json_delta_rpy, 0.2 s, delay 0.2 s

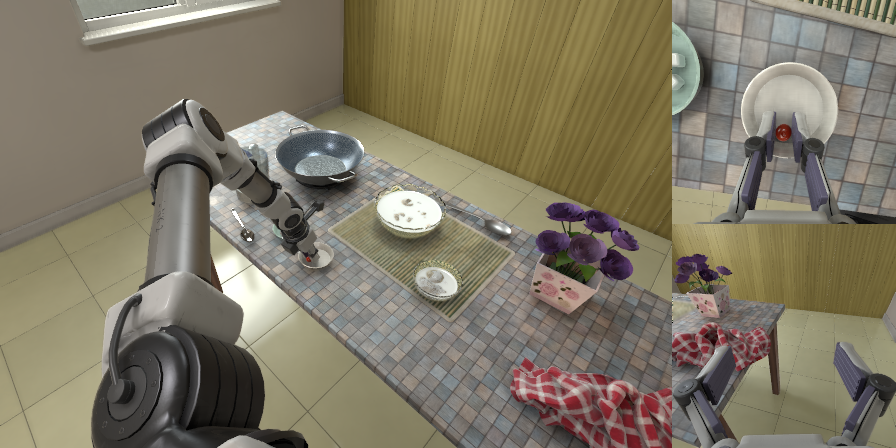R 566 -302 228, 89 44 -13, 44 -90 2, 96. L 440 685 31, 33 10 -94, 31 -95 1, 16. Camera 103 71 768, 42 61 -67, 82 -57 0

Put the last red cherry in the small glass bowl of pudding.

{"left": {"position": {"x": 21.4, "y": -27.1, "z": 24.4}, "rotation": {"roll": -1.5, "pitch": -0.9, "yaw": -4.3}, "grip": 0.15}}
